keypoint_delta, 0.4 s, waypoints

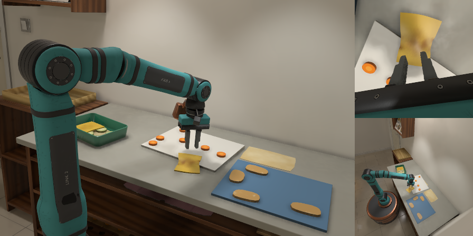R 91 516 1156, 0 100 1, -96 0 -27, 27. Camera 600, 2 33 94, 100 -7 0

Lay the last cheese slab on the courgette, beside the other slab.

R376476566502501486498501511
